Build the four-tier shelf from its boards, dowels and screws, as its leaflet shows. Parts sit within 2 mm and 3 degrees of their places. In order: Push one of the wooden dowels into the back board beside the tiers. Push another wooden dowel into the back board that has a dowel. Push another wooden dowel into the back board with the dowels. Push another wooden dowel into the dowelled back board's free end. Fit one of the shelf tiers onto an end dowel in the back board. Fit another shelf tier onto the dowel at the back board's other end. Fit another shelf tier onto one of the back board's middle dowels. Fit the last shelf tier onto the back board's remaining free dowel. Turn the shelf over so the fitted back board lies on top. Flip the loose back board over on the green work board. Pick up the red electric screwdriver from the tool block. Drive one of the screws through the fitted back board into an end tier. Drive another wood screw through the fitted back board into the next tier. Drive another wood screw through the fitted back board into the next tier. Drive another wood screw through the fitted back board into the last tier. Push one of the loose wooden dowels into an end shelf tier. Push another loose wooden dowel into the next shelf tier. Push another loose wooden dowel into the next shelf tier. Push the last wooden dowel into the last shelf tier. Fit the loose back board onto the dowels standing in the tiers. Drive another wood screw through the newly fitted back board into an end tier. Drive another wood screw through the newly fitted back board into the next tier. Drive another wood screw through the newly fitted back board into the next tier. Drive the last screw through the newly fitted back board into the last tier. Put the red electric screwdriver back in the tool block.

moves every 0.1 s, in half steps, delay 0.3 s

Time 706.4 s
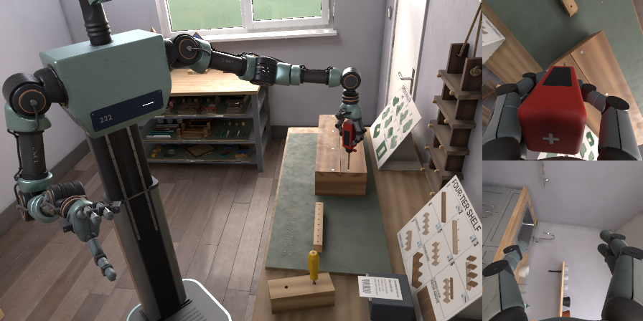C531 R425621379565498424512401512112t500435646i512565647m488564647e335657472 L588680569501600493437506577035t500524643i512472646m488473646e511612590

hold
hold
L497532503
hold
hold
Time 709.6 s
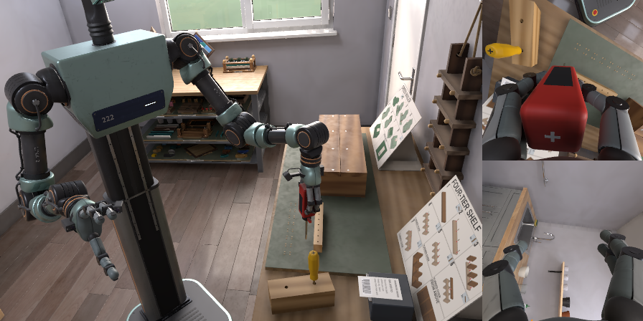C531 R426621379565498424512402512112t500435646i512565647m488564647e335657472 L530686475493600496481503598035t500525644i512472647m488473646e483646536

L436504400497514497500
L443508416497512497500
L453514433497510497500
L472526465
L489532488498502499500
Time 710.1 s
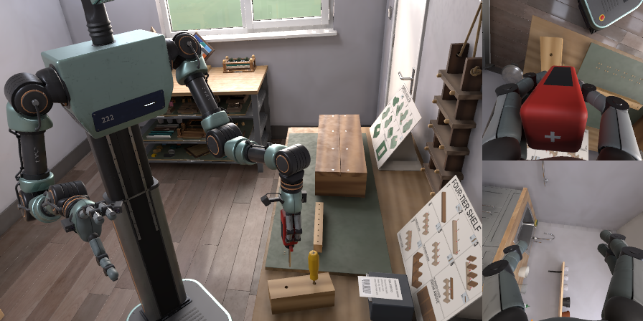C531 R426621379565498424512402512112t500435646i512565647m488564647e335657472 L514689449494600495493504600035t500525644i512472647m488473646e470642516

L497522503
L500506506
hold
hold
hold
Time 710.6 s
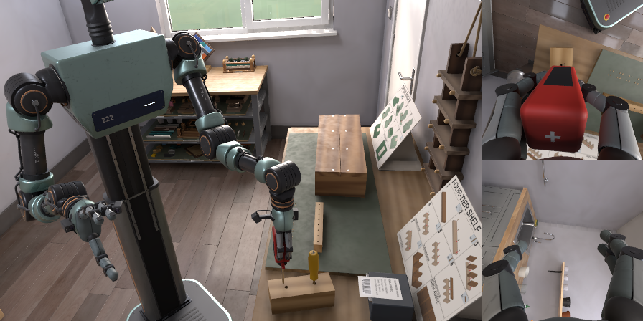C531 R426621379565498424512402512112t500435646i512565647m488564647e335657472 L511695445495600495496505600035t500525644i512472647m488473646e468641513

hold
L502496504
L503498505
hold
hold
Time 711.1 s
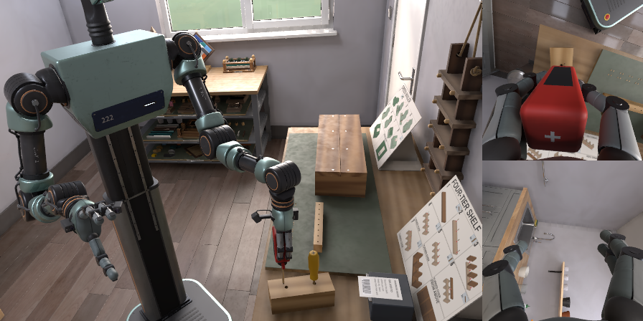C531 R426621379565498424512402512112t500435646i512565647m488564647e335657472 L511695445495600495496505600035t500525644i512472647m488473646e468641513

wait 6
L499494502
L500490500
L501488496
L502486494498498499500
L502488494
L501488496
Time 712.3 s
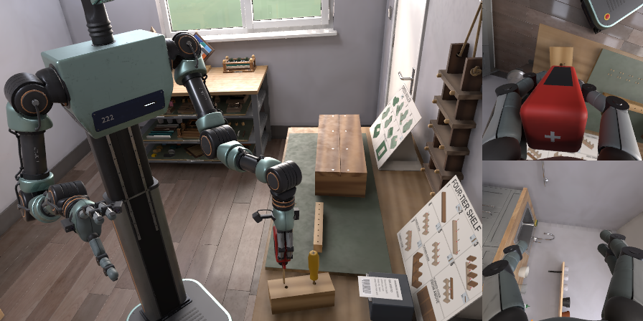C531 R426621379565498424512402512112t500435646i512565647m488564647e335657472 L511694445495600494496505600035t500525644i512472647m488473646e468640513

L501488496500498500500
L501492498
L500500503
L500504503
L500506503
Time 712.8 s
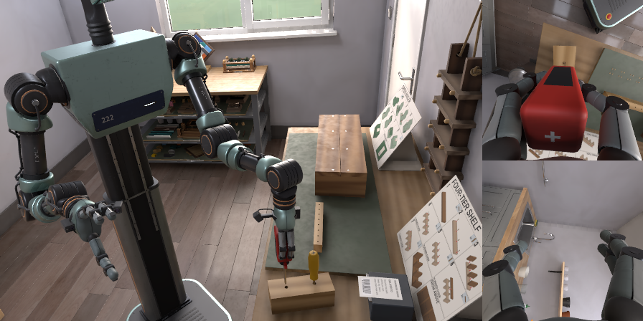C531 R426621379565498424512402512112t500435646i512565647m488564647e335657472 L512692443495600494494506600035t500525644i512472647m488473646e469639512

L499504502
L497506503
L497506503
L499508504
L500506503
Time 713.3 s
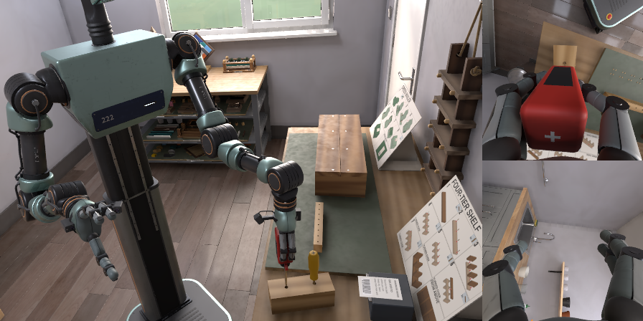C531 R426621379565498424512402512112t500435646i512565647m488564647e335657472 L512694443495600494494506600035t500525644i512472647m488473646e469639512

L499506502
L499506502
L497508503
hold
L499496504
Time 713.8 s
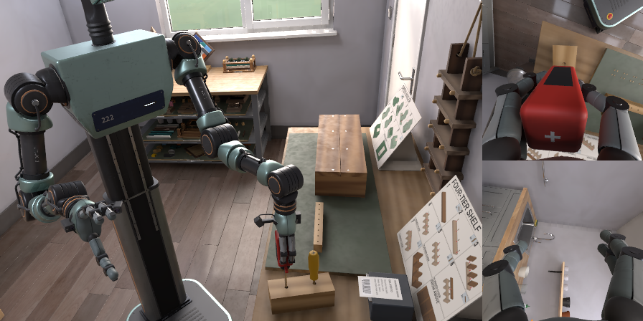C531 R426621379565498424512402512112t500435646i512565647m488564647e335657472 L512697443495600494494506600035t500525644i512472647m488473646e469639512

hold
hold
hold
L499496502
hold
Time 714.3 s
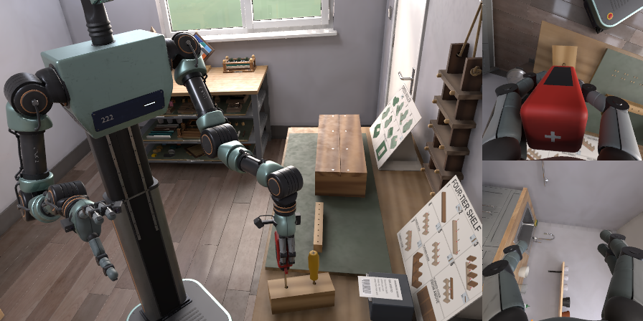C531 R426621379565498424512402512112t500435646i512565647m488564647e335657472 L512698443495600494494506600035t500525644i512472647m488473646e469639512

L499498502
L499508502
L499520502
L499530504
L498542506
L498550506
